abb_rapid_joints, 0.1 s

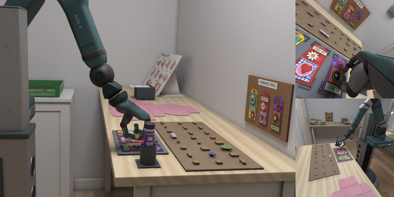R joints 105 24 134 -14 0, -43 -442 27, 0 0 -100, -25 -97 0, 4, tips 18 33 106, 19 59 108, 6 44 66. Torso joints 595. Base. Camera -1051 -300 343, 97 -17 -17, -16 -99 4
MoveAbsJ [104.8,23.5,133.9,-14.5,-0.3], vmax, fine, tool0;
g_MoveTo 3.7;
Set_thumb [18.0,33.0,106.3];
Set_index [18.6,59.1,107.8];
Set_middle [6.4,44.4,65.8];
Set_torso [595.1];
Set_base [0.0,0.0,0.0];

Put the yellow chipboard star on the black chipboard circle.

MoveAbsJ [105.0,23.6,133.9,-14.5,-0.4], vmax, fine, tool0;
g_MoveTo 0.1;
Set_thumb [17.9,34.9,105.1];
Set_index [18.3,56.5,107.0];
Set_middle [6.4,44.4,65.7];
Set_base [1.5,0.0,0.0];
